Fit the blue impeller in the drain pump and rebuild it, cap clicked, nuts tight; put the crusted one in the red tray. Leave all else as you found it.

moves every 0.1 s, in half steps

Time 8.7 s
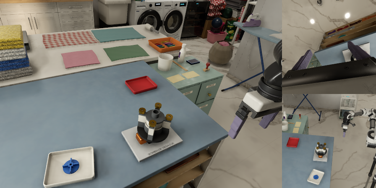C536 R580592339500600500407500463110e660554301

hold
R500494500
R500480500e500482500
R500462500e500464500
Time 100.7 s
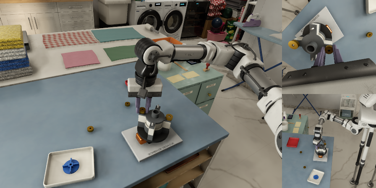C536 R507612376500600500401500489023e592567406

R500500500500378500500e500498500
R500500500500380500500e504484499
R500500500500380500500
R500500500498380501500
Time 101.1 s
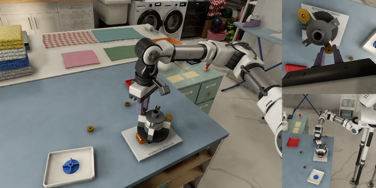C536 R507612376500600500451500413023e592567406

R500500500498388501510
R500500500500426500500
hold
hold
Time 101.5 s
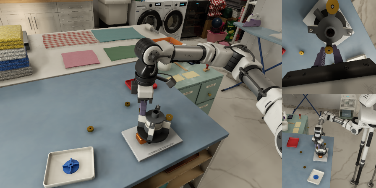C536 R507612376500600500503500400024e592569406

hold
R500500500500500500500
R500500500500508500500
R500500500500546500500
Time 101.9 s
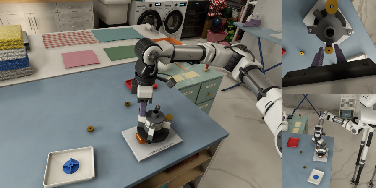C536 R507612376500600500498500400033e592569406

R500500500500590500500
R500500500500614500500
R500500500500620500500
R500500500500620500500
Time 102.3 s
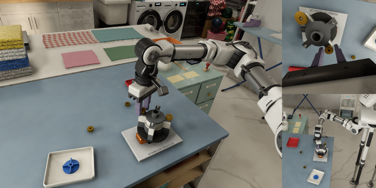C536 R507612376500600500428500431033e592565406

R500500500500620500500
R500500500500620500500
R500500500500620500500
R500498500500620500500
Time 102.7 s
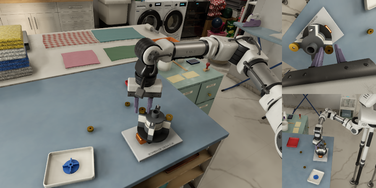C536 R507612376500600500400500507033e593560405

R501498502500620500500
R501500502500620500500
R500500500500620500500
R499500498500620500500
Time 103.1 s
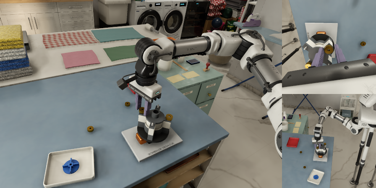C536 R507612376500600500439500580033e594554404

R500500500500620500500
R500500500500620500500
R500500500500622500500
R500500500502620499500e501484496
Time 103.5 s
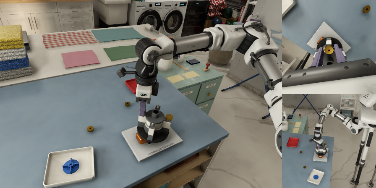C536 R507612376500600500520500598033e594547402

R500500500500620500500e498504501
R500500500500620500500
R501500502499620498500e501504502
R500498500499620498500e499504502
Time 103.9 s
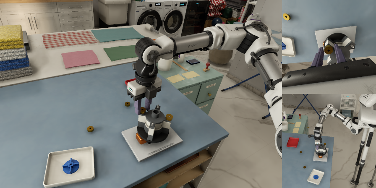C536 R507612376500600500586500550033e594547401

R499500498500620500500e498502501
R500500500502620499500e500500500
R500500500502620499500
R500500500500620500500e500480494
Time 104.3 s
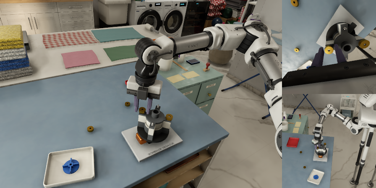C536 R507612376500600500595500469033e594547401

R500500500500612500467
R500500500500574500500
hold
R500500500500506500500
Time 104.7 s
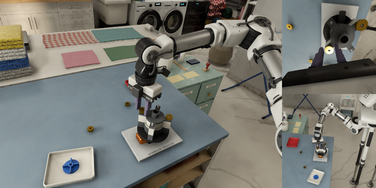C536 R507612376500600500573500432033e594542400

hold
hold
hold
hold
R500500500500452500500
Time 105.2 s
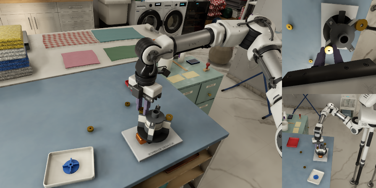C536 R507612376500600500573500431023e594542400

R500500500500406500500
R500500500500382500500
R500500500500380500500e502542514
R500500500498380501500
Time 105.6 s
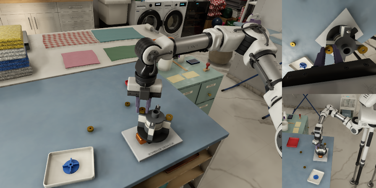C536 R507612376500600500600500498023e594549402

R500500500498380501500
R500500500500380500500
R500500500500380500500
R500500500500380500500
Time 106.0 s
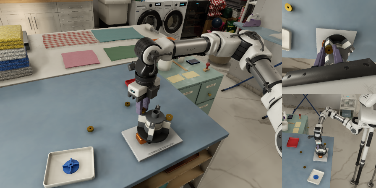C536 R507612376500600500560500580023e594555404

R500500500500378500500e496536507
R500500500498378501500
R500500500498380501500
R500500500498380501500
